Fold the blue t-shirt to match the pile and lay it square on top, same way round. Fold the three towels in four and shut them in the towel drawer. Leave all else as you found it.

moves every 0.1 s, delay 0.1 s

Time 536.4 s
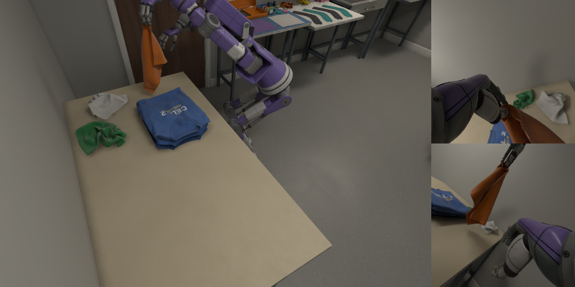C547 R425686636467587463442450435056t514511625i521582626m504583626r487583622e495671731 L417619566484595474548531582002t514458622i520441625m504440625r487445622e493627577

hold
hold
hold
hold
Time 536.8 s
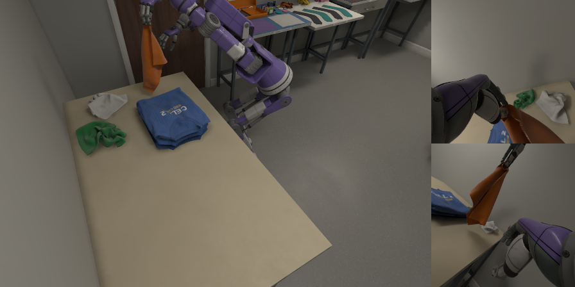C547 R425686636467587463442450435056t514511625i521582626m504583626r487583622e495671731 L417620566484595473548531582002t514458622i520441625m504440625r487445622e493627578

hold
hold
hold
hold
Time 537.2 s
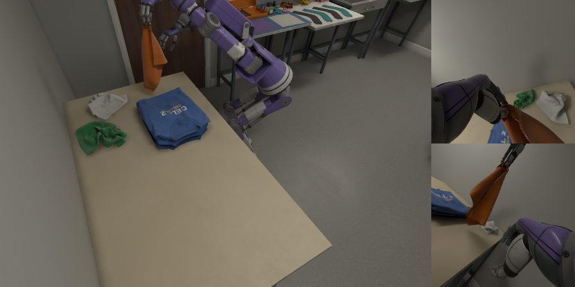C547 R425686636467587463442450435056t514511625i521582626m504583626r487583622e495671731 L417620566484595473548531582002t514458622i520441625m504440625r487445622e493627578

R501500498499500498500
R502501496499501496500
R503503493498502493500
R503503490497504491500
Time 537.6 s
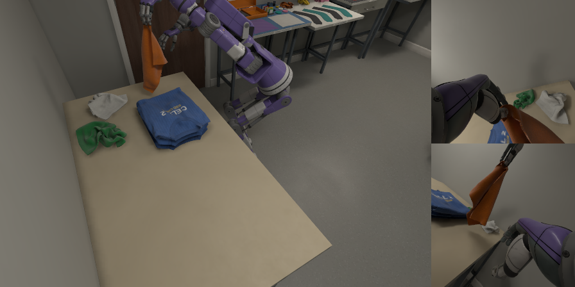C547 R426686635470587462440452436056t514511625i521582626m504583626r487583622e494671730 L417620566484595473548531582002t514458622i520441625m504440625r487445622e493627578

R504504488496505488500e491494492
R505504485496506486500
R507505483496508484500
R508506481496509482500
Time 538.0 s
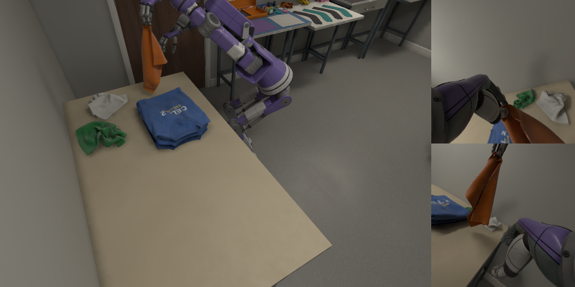C547 R428688629482590459428460444056t514511625i521582626m504583626r487583622e491669728 L417620566484595473548531582002t514458622i520441625m504440625r487445622e493627578

R508506479495511480500e485492485
R508506479495514479500e485490483
R509506478496516478500e484488481
R509506477496518478500
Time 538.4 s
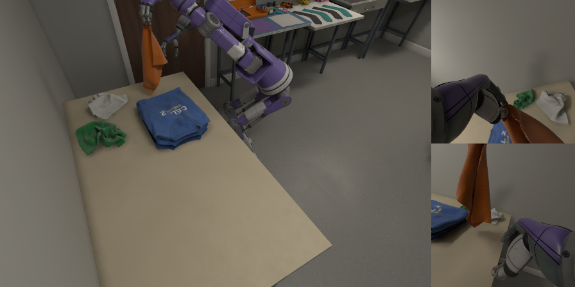C547 R432691621501589454410480460056t514511625i521582626m504583626r487583622e485667722 L417619566484595473548531582002t514458622i520441625m504440625r487445622e493627578

R508507478497521479500
R507506478497524479500e484488475
R507506479497525481500e486486475
R506506480497528483500e486485472
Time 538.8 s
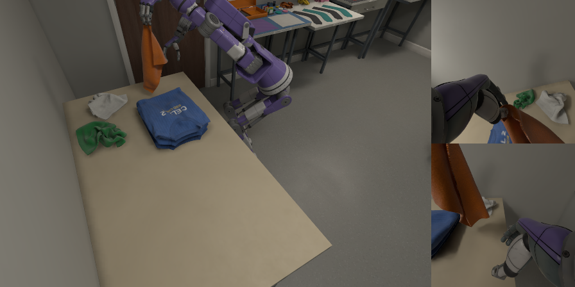C547 R436693611512584448401508490056t514511625i521582626m504583626r487583622e478663712 L417619566484595473548531582002t514458622i520441625m504440625r487445622e493627578

R505506483498529485500e487486470
R504505485498530488500e489485471
R503505487498532492500
R500505490499532497500
